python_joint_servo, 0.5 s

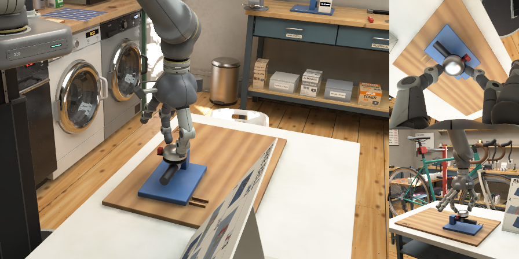R joints 9 43 21 100 -35 48 -142, 619 70 988, 0 0 -100, -89 45 0, 50, tips 0 -38 175, 30 124 157, 0 36 178, -30 124 158. Torso joints 890. Camera 1243 -713 1478, -53 74 -42, 80 60 4
arm.servo_j([0.160, 0.749, 0.374, 1.742, -0.611, 0.841, -2.475])
arm.gripper.move(0.050)
arm.move_thumb(0.000, -0.038, 0.175)
arm.move_index(0.030, 0.124, 0.157)
arm.move_middle(0.000, 0.036, 0.178)
arm.move_ring(-0.030, 0.124, 0.158)
torso.move(0.890)

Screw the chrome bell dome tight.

arm.servo_j([0.085, 0.743, 0.273, 1.733, -0.498, 0.824, -2.059])
arm.gripper.move(0.029)
arm.move_thumb(0.000, -0.030, 0.175)
arm.move_index(0.030, 0.122, 0.159)
arm.move_middle(0.000, 0.025, 0.176)
